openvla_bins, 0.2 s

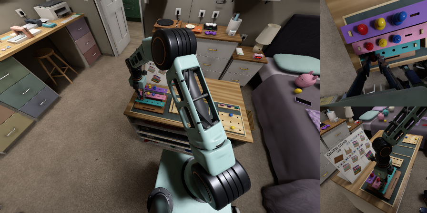R -140 -75 802, 0 56 83, 97 20 -14, 24. Base. Camera 731, 0 -56 -83

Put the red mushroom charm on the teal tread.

128 129 129 128 128 128 1 128 128 128
